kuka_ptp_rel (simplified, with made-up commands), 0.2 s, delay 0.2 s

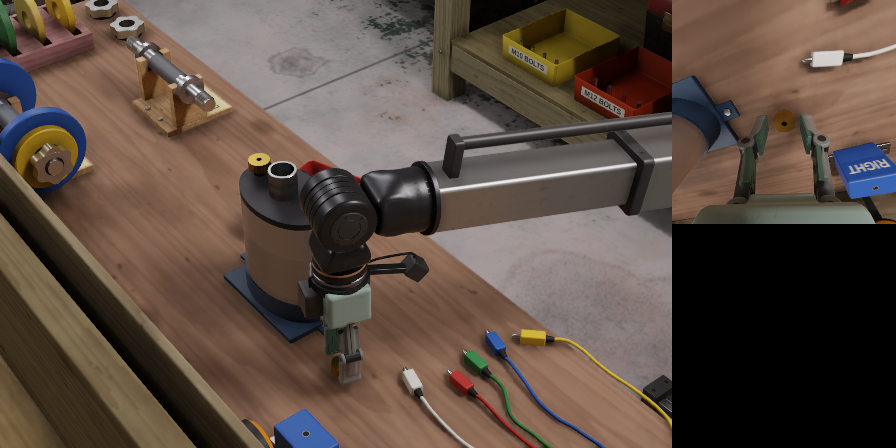R joints 17 97 235 235 0 -97 0, 931 -272 31, 0 0 -100, 29 96 0, 41. Torso joints 598. Camera 1491 504 1011, -45 -63 -63, -80 60 -2

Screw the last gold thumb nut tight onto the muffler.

GRIP(23.2)
